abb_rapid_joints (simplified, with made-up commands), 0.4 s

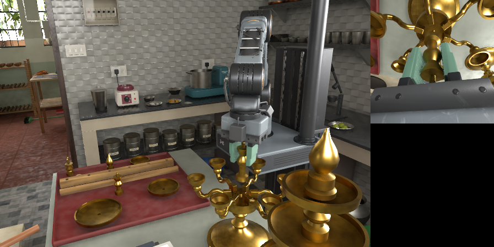R joints -52 31 85 -1 65 -162, 371 404 235, 0 -1 -100, -56 83 -1, 29. Torso joints 569. Base. Camera 727 946 528, -34 -89 -31, -93 37 -3
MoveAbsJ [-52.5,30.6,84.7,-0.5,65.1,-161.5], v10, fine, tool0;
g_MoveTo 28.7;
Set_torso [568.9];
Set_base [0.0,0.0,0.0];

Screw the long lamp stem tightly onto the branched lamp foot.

MoveAbsJ [-52.4,31.1,85.9,-0.1,62.8,-161.8], v30, fine, tool0;
g_MoveTo 0.9;
